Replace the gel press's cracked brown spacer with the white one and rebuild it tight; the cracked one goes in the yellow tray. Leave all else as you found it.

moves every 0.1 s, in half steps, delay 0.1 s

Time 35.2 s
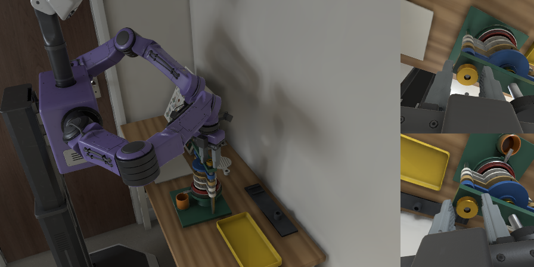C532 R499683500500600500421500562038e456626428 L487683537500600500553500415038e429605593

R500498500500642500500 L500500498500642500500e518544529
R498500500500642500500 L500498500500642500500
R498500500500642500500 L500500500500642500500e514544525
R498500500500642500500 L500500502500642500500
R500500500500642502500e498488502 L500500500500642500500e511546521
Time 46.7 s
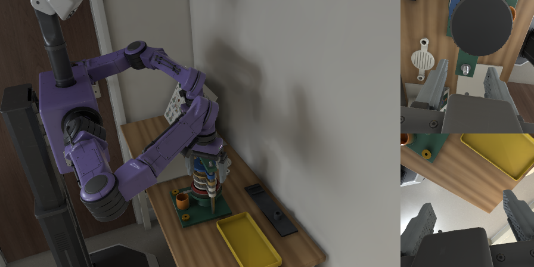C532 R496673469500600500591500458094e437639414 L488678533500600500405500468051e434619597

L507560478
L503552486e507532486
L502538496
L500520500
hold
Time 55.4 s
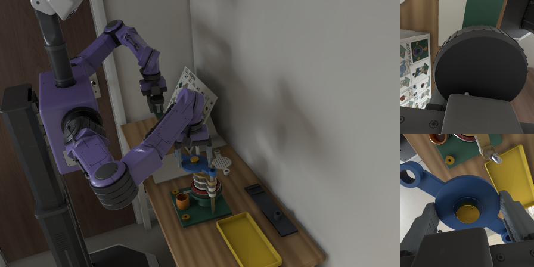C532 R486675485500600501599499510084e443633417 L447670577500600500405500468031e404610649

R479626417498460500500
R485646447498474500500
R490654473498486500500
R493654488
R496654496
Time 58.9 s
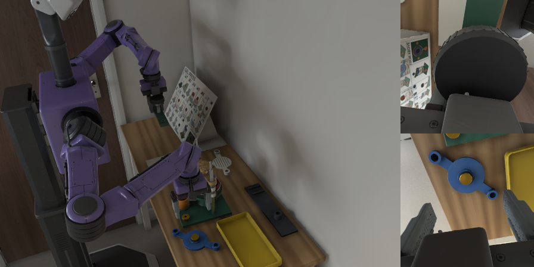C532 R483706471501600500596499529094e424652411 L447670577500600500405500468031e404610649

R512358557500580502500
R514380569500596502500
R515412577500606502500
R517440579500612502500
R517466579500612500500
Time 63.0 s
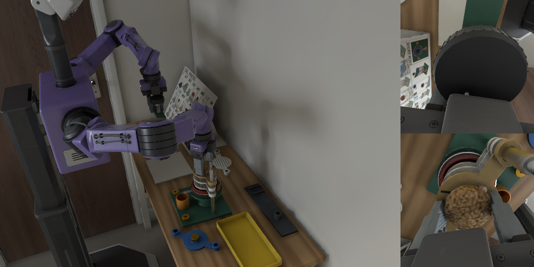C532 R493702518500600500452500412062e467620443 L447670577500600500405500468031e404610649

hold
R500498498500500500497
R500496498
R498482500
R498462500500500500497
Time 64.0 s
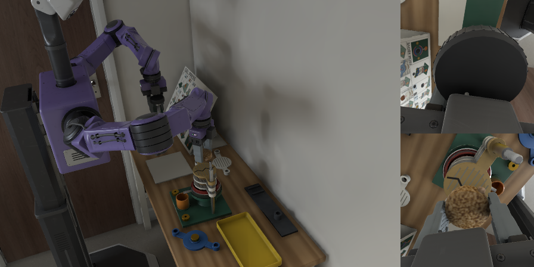C532 R493686519500600500452500412056e464614441 L447670577500600500405500468031e404610649

R520442571500504500500e522460569
R533474612500506500500e541468610
R541492642500506500500e549478639
R546500660500506500500e546488660
R546504667500506500500e536502668
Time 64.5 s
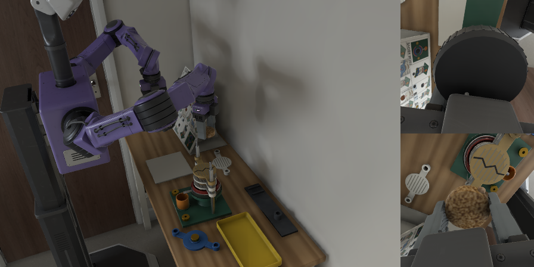C532 R498673534500600500450500414056e468605457 L447670577500600500405500468031e404610649

R546520665502506500500e526522671
R544542660502506498500e516544667
R541578640502506498500e509566652
R533610618502506498500e504586632
R525638585e502594600
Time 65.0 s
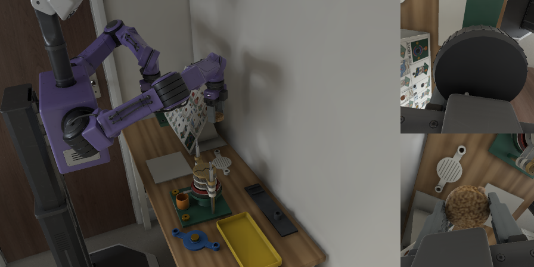C532 R507677565499600499446499416056e474611493 L447670577500600500405500468031e404610649

R517654555e500596570
R510658525e503592544
R503654510e500584530
R500646502e497582522
R500638498e493582522
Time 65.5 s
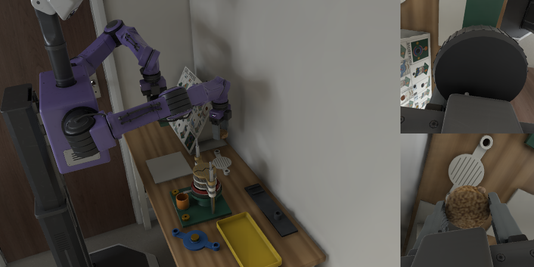C532 R511709581499600499444499417056e474631509 L447670577500600500405500468031e404610649

R500612498
R500580498
R500546498
hold
hold
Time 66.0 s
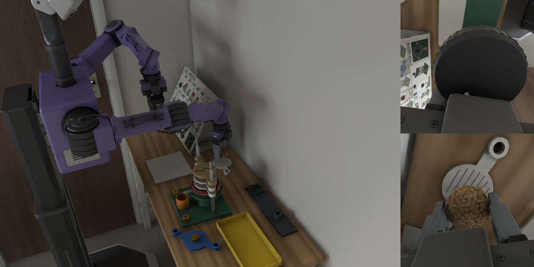C532 R511730581499600500444499417056e472644514 L447670577500600500405500468031e404610649

hold
hold
R500510500
R498520500
R498536500
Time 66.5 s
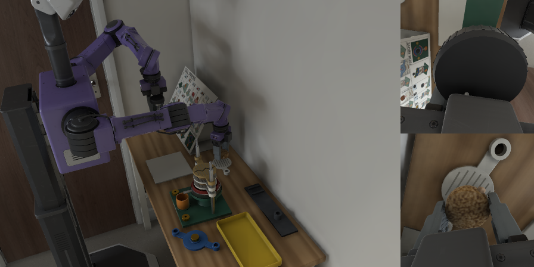C532 R511732580500600500444500417056e472644514 L447670577500600500405500468031e404610649

R498542500
R500540498
R500528498
R500514500
hold
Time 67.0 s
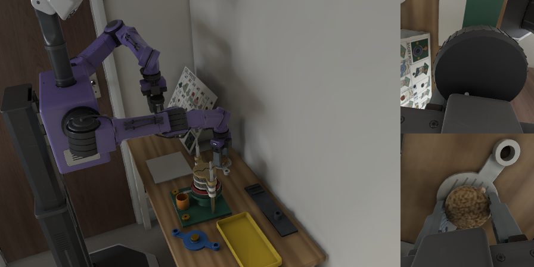C532 R511740580500600500444500417056e470650516 L447670577500600500405500468031e404610649

R500500500
hold
hold
R500500500500500500524
hold
hold
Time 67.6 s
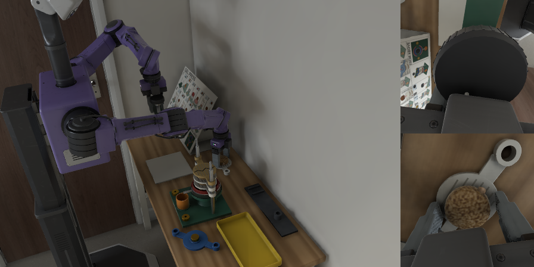C532 R511741580500600500444500417080e469650516 L447670577500600500405500468031e404610649

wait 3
R500482498
R500460498
R500420500e520446473
R498386500
R498354498
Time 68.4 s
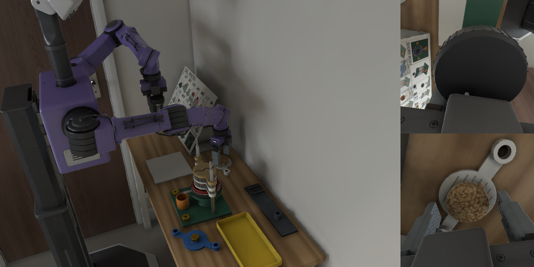C532 R511735580500600500444500417080e471646515 L447670577500600500405500468031e404610649

R498338496500498500500e514400463
R495330486500490500500e509398457
R492328474500480500500e507404449
R485332455500464502500e504406430
R478342433498448502514e503418410
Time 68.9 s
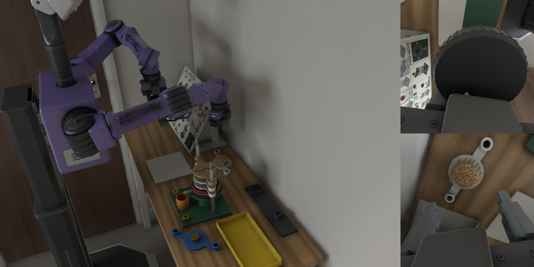C532 R510702579501600500448501414080e474625505 L447670577500600500405500468031e404610649

R470366404498426502500e503432384
R465392380498406500500e501452360
R460428362498392500500e499478346
R457458354498384500500e492504342
R455482352498382502500e484526343
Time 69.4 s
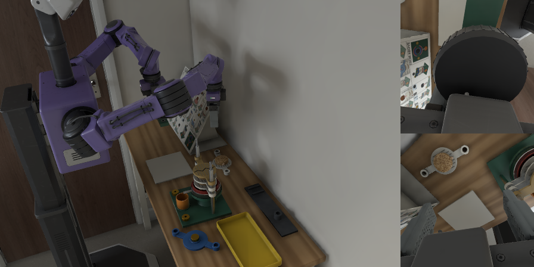C532 R505676562501600501492501400094e475612480 L447670577500600500405500468031e404610649

R455494352498382502500e475540349
R457498358498386502500e465546360
R460504366498394502500e456548372
R467518392498414500500
R475534421498436500500
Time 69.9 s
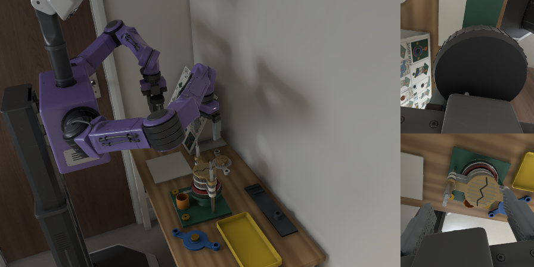C532 R496673529501600501575500434094e470619448 L447670577500600500405500468031e404610649

R485546455498462500500
R493548480 L500498502
R498536494
hold
hold
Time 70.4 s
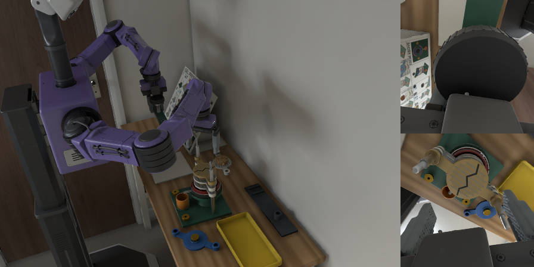C532 R493681518500600501591500458094e466626438 L447670577500600500405500468031e404610649

hold
hold
hold
R500516500
R500536500
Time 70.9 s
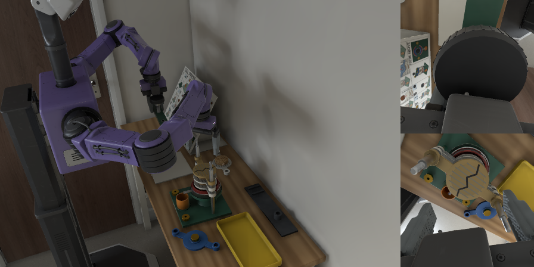C532 R493682518500600500591500458094e466626438 L447670577500600500405500468031e404610649

R500566498498502502500e506528500
R500588498e508538502
R500594498500502500500
R500586500
R500564500
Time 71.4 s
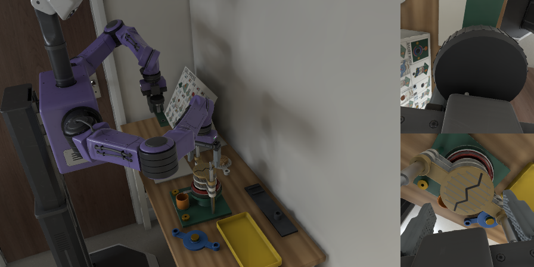C532 R493695518499600500590500457094e467631439 L447670577500600500405500468031e404610649

R498542500
R498522500
hold
R500502500
hold
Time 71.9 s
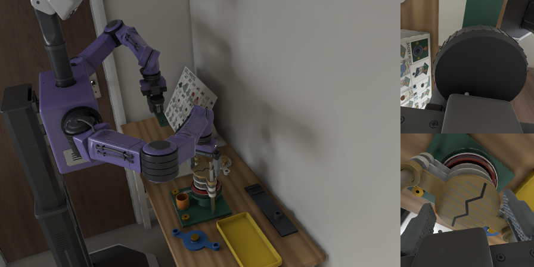C532 R493705518500600500590500457094e468634439 L447670577500600500405500468031e404610649

R500498500500500500484
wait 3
R500500500500500500492
hold
hold
R498482500500500500490
R498460500
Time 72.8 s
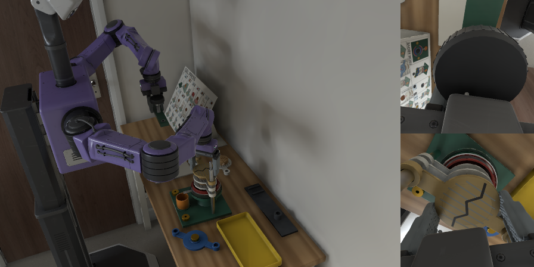C532 R493705518500600500590500457084e468634440 L447670577500600500405500468031e404610649

R500420500
R500386498e492462496
R500364498e490456495
R502364494e490458497
R514394473500502500500
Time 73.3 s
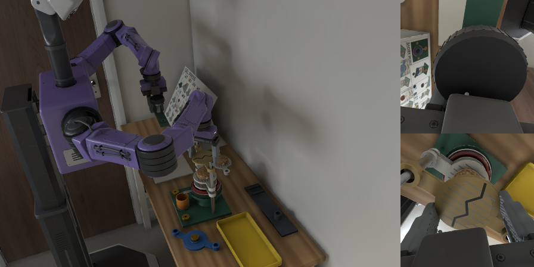C532 R493688518500600500590500457083e466628438 L447671577500600500405500468031e404610649

R533432446498504500500
R557466408500506502500
R575486377500508502500
R586498359500508500500
R587506352498508498500
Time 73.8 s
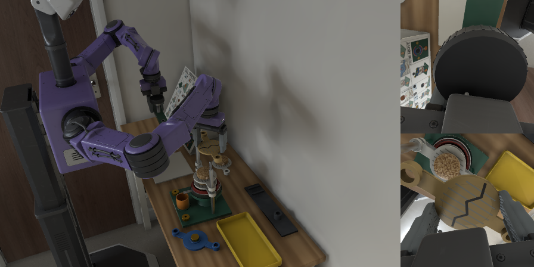C532 R501673505500600501589501454083e460626432 L447670577500600500405500468031e404610649

R587518352498508498500
R585538357498508498500e474530474
R576572371498506500500e483534481
R565606390498506500500
R547636419
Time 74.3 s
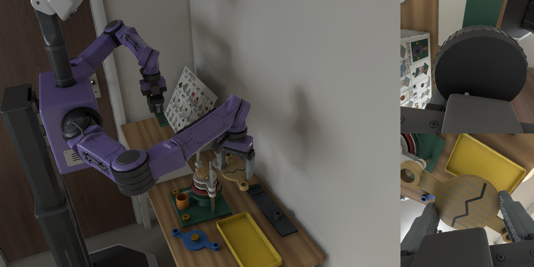C532 R518677478500600501586501450083e453632424 L447670577500600500405500468031e404610649

R531654448
R516658473500502496500
R507654490
R502648498
R500638500
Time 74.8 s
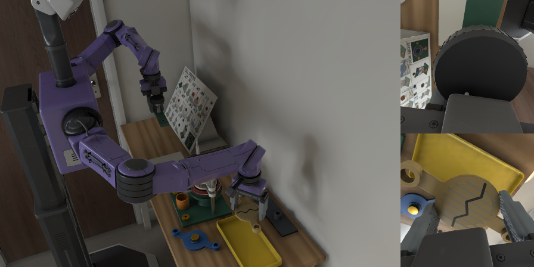C532 R526706464499600500585501447083e454637425 L447670577500600500405500468031e404610649

R498612502e519528519
R498582502e515526515
R498546502
hold
hold
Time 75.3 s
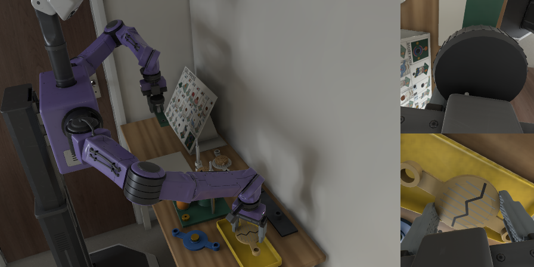C532 R527731463500600500585500447083e458642428 L447670577500600500405500468031e404610649

hold
hold
hold
R494512502
R490526505
R490542505
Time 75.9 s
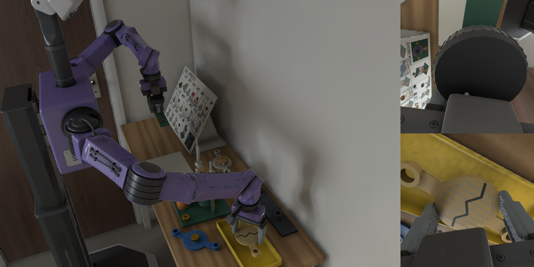C532 R526733463500600500585500447083e458643428 L447670577500600500405500468031e404610649

R494546502
R498542500
R500532500
R500518500
hold
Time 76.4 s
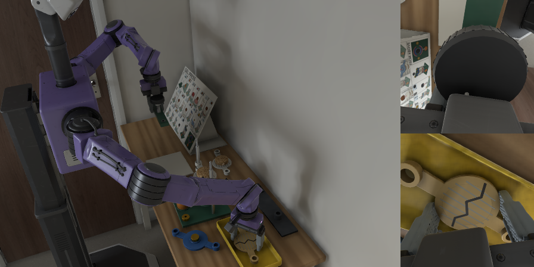C532 R525741464500600500585500447083e460645430 L447670577500600500405500468031e404610649

hold
hold
R498502500500500500510
hold
hold
hold
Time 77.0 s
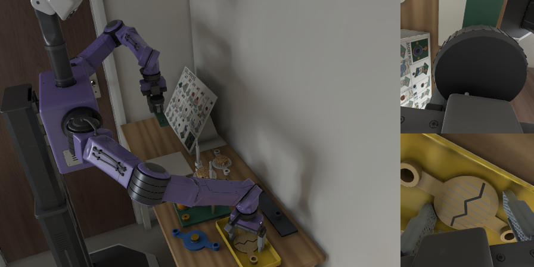C532 R525742464500600500585500447093e460645431 L447670577500600500405500468031e404610649

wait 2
R500484500
R500462500
R500420500
R500384500
R498354504500502500500
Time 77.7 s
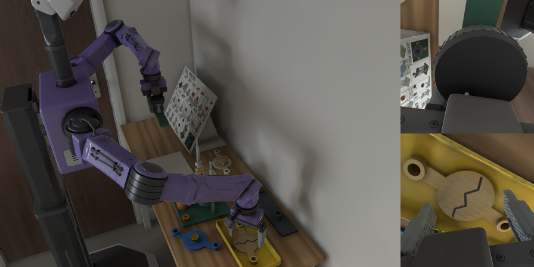C532 R525734464500600500585500447093e459643429 L447670577500600500405500468031e404610649

R498340508500504502500
R497332520498508502500e483474483
R494332534498512502500
R491338557498522502500
R487348579500530500500
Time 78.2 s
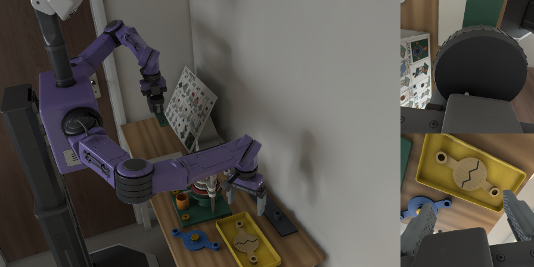C532 R525704467500600500583500444093e454637424 L447670577500600500405500468031e404610649

R482368607500540500500
R480392629500550500500
R477420650500558502500e556452567
R476446660500562502500e559450581
R474470668500564502500e560454593
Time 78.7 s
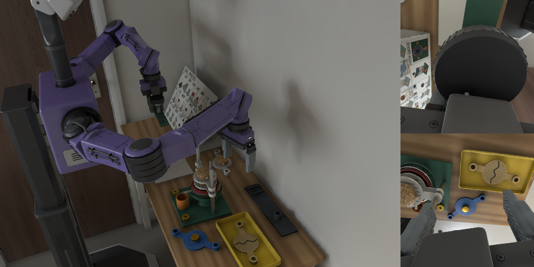C532 R521676493500600500558500419093e461627432 L447670577500600500405500468031e404610649

R474486670500566500500e556456603
R472496672500566500500e551458613
R472500672500568500500e544460624
R473502674502568500500e536462632
R473506674502568500500e527470641
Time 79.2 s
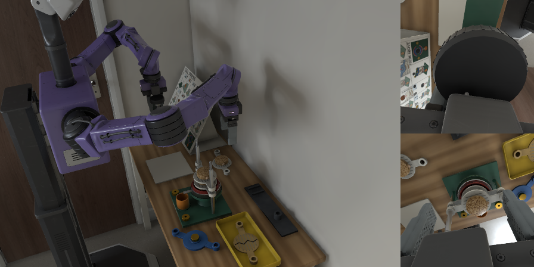C532 R515673529499600499513499401093e472618454 L447670577500600500405500468031e404610649

R472520672502566498500e519480645
R474538668502564498500e509496650
R476564658502560498500e503516644
R479590644502556500500e498540638
R481616621502546500500e495558621
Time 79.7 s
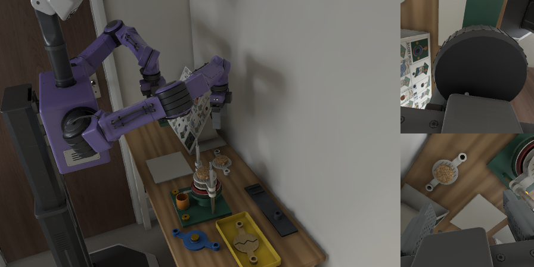C532 R510680564499600499467499406093e476614486 L447670577500600500405500468031e404610649

R486638597502538498500e492572603
R490656571502528498500e491586581
R493666549502520498500e490596563
R496664528
R499654512502506498500
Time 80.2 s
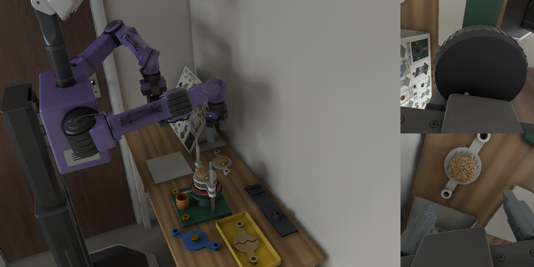C532 R507710582499600499445498416093e474630508 L447670577500600500405500468031e404610649

R500622504
R502588500
R502548498
R500522498
hold
